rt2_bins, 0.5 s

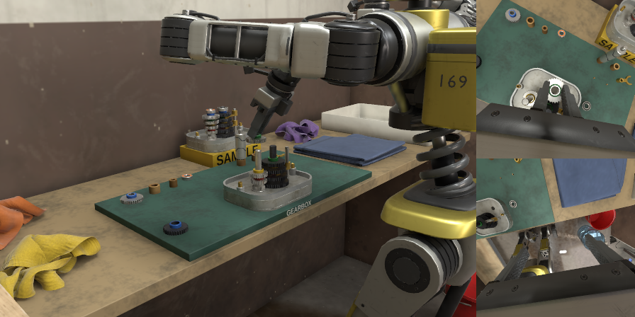R 280 -270 1138, 0 0 -100, 0 -100 0, 110. L 398 71 977, 49 12 -87, 24 -97 0, 24. Base. Camera -356 856 1228, 69 -66 -28, -70 -72 -3

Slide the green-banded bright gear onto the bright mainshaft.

0 128 128 128 128 128 128 0 95 158 131 129 128 137 255 128 128 128
